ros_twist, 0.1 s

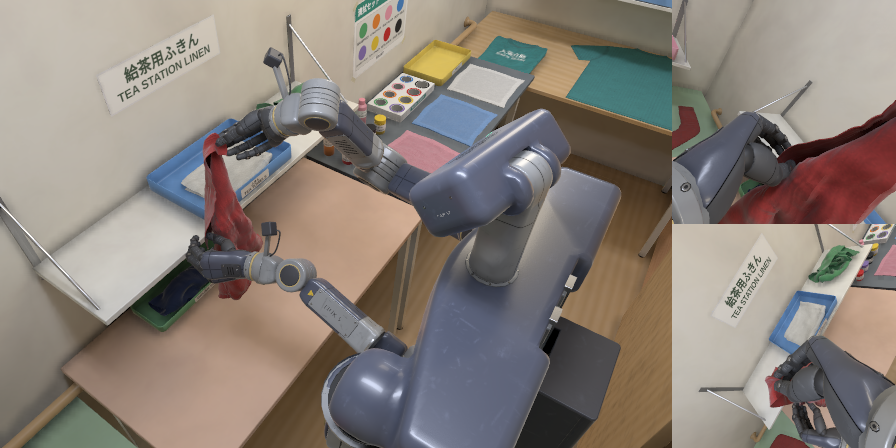R 592 -78 675, 65 64 -41, 46 -76 -46, 0, tips 14 38 125, 22 51 126, 4 52 126, -13 47 122, -28 49 109. L 617 10 453, 90 -38 -21, -40 -91 -8, 14, tips 15 -31 124, 20 -60 125, 4 -60 125, -12 -54 122, -28 -57 109. Base. Camera -37 473 1279, 39 -58 -72, -83 -56 0

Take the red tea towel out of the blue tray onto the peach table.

right_twist: {linear: {x: 0.000, y: 0.000, z: 0.000}, angular: {x: 0.00, y: 0.00, z: 0.00}}
right_gripper: {position: 0.000}
right_thumb: {thumb_x: 0.000, thumb_y: 0.000, thumb_z: 0.000}
right_index: {index_x: 0.000, index_y: 0.000, index_z: 0.000}
right_middle: {middle_x: 0.000, middle_y: 0.000, middle_z: 0.000}
right_ring: {ring_x: 0.000, ring_y: 0.000, ring_z: 0.000}
right_little: {little_x: 0.000, little_y: 0.000, little_z: 0.000}
left_twist: {linear: {x: 0.000, y: 0.000, z: 0.000}, angular: {x: 0.00, y: 0.00, z: 0.00}}
left_gripper: {position: 0.006}
left_thumb: {thumb_x: 0.000, thumb_y: -0.022, thumb_z: 0.000}
left_index: {index_x: 0.000, index_y: 0.012, index_z: 0.000}
left_middle: {middle_x: 0.000, middle_y: 0.013, middle_z: 0.000}
left_ring: {ring_x: 0.000, ring_y: 0.019, ring_z: -0.010}
left_little: {little_x: 0.001, little_y: 0.016, little_z: 0.000}
cmd_vel: {linear: {x: 0.000, y: 0.000}, angular: {z: 0.00}}
